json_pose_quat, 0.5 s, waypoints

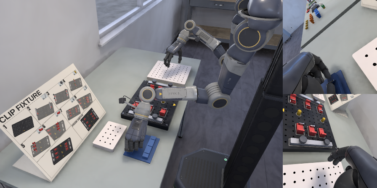R 408 -203 98, 0 0 -100, 62 79 0, 80, tips 15 -1 124, 24 94 125, 6 94 125, -10 40 66, -21 39 59. L 428 436 2, 0 12 -99, -1 -99 -12, 3, tips 18 -34 106, 18 -61 107, 6 -43 74, -10 -40 66, -21 -39 59. Base. Camera 196 962 709, 28 -76 -59, -94 -35 1
{"right": {"position": [0.408, -0.203, 0.098], "rotation": [0.002, -0.326, -0.945, -0.001], "gripper": 0.080, "thumb": [0.015, -0.001, 0.124], "index": [0.024, 0.094, 0.125], "middle": [0.006, 0.094, 0.125], "ring": [-0.010, 0.040, 0.066], "little": [-0.021, 0.039, 0.059]}, "left": {"position": [0.428, 0.436, 0.002], "rotation": [0.062, -0.998, 0.003, 0.000], "gripper": 0.003, "thumb": [0.018, -0.034, 0.106], "index": [0.018, -0.061, 0.107], "middle": [0.006, -0.043, 0.074], "ring": [-0.010, -0.040, 0.066], "little": [-0.021, -0.039, 0.059]}, "base": [0.000, 0.000, 0.000]}

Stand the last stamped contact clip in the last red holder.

{"right": {"position": [0.408, -0.204, 0.098], "rotation": [0.002, -0.325, -0.946, -0.001], "gripper": 0.079, "ring": [-0.010, 0.040, 0.065]}, "left": {"position": [0.428, 0.436, -0.006], "rotation": [0.062, -0.998, 0.003, -0.001], "thumb": [0.017, -0.035, 0.106], "index": [0.018, -0.058, 0.107], "little": [-0.021, -0.039, 0.058]}}
